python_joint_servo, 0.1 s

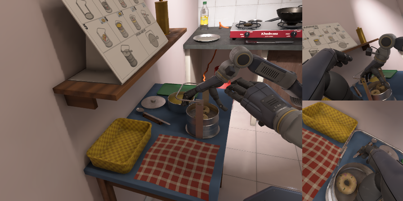R joints -77 25 53 106 -19 -79 19, 451 36 118, 1 26 -96, 100 3 2, 96, tips 13 -35 109, 21 129 108, 4 123 112, -14 117 112, -30 110 98. L joints 36 1 30 125 103 -115 -36, 295 213 271, 35 -69 -64, -59 37 -72, 96, tips 15 12 123, 21 -106 124, 4 -106 125, -13 -107 122, -28 -104 102. Torso joints 585. Base. Camera 316 755 590, 39 -78 -50, -92 -39 -10
right.servo_j([-1.351, 0.430, 0.930, 1.857, -0.334, -1.381, 0.333])
right.gripper.move(0.096)
right.move_thumb(0.013, -0.035, 0.109)
right.move_index(0.021, 0.129, 0.108)
right.move_middle(0.004, 0.123, 0.112)
right.move_ring(-0.014, 0.117, 0.112)
right.move_little(-0.030, 0.110, 0.098)
left.servo_j([0.634, 0.013, 0.527, 2.190, 1.798, -2.001, -0.624])
left.gripper.move(0.096)
left.move_thumb(0.015, 0.012, 0.123)
left.move_index(0.021, -0.106, 0.124)
left.move_middle(0.004, -0.106, 0.125)
left.move_ring(-0.013, -0.107, 0.122)
left.move_little(-0.028, -0.104, 0.102)
torso.move(0.585)
base.move(0.000, 0.000, 0.000)

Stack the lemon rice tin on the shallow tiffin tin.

right.servo_j([-1.352, 0.429, 0.930, 1.857, -0.334, -1.380, 0.335])
right.move_thumb(0.015, -0.036, 0.107)
right.move_index(0.021, 0.130, 0.107)
right.move_middle(0.004, 0.131, 0.108)
right.move_ring(-0.012, 0.129, 0.106)
right.move_little(-0.031, 0.125, 0.083)
